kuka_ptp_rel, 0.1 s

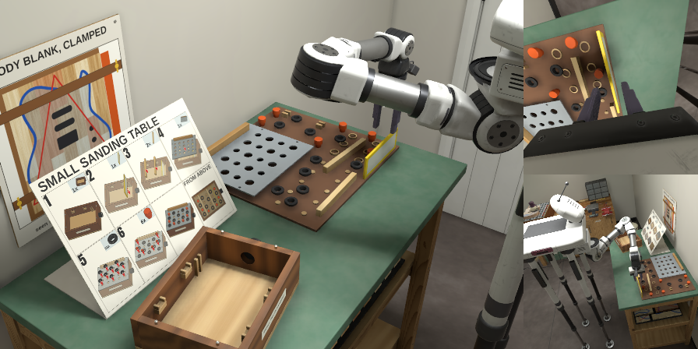R joints -36 105 91 135 80 79 -7, 533 -178 975, 1 0 -100, -100 0 -1, 38. Torso joints 687. Base. Camera 19 1117 1758, 47 -68 -57, -82 -57 0

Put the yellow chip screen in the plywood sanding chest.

PTP_REL {A1 0.20, A2 -0.29, A3 0.81, A4 0.05, A5 0.78, A6 -0.36, A7 -0.20}
GRIP(13.8)
